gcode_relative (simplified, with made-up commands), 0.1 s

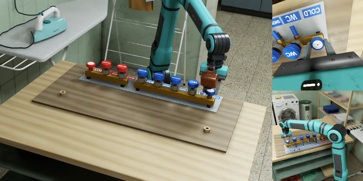R 521 481 93, 0 0 -100, -16 99 0, 42. Base. Camera 2171 1005 1004, -77 -42 -48, -50 86 6

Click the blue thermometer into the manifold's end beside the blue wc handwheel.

G91 G1 X0.0 Y0.0 Z0.0 A0.0 B0.0 C0.0 S57.4
